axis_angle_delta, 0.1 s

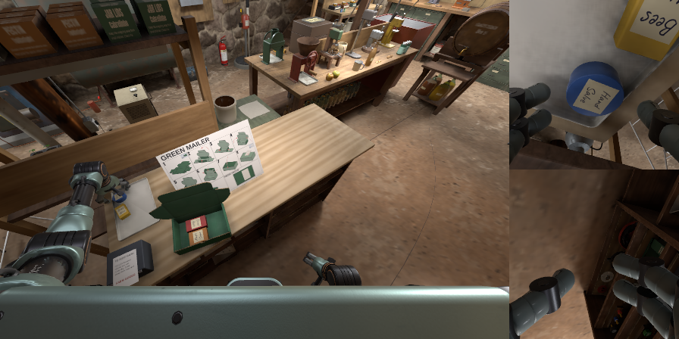R 235 -247 814, 29 3 -96, 60 77 21, 30, tips 0 -24 146, 12 23 147, -12 23 147. L 510 648 913, 13 30 -95, -87 48 3, 68, tips 0 43 146, 12 -42 147, -12 -42 147. Base. Head 0 53. Camera 125 2 1619, 60 0 -80, 0 -100 0

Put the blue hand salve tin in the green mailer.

right position: 0.1 0.0 0.0; rotation: 0.94 -0.33 0.05 0.1; thumb: 0.0 0.0 0.0; index: 0.0 -0.1 0.0; middle: 0.0 -0.1 0.0
left position: 0.5 0.5 -2.2; rotation: 0.27 0.35 0.90 1.7; gripper: 6.9; thumb: 0.0 0.1 0.0; index: 0.0 0.0 0.0; middle: 0.0 0.0 0.0
base: 0.0 0.0 0.0
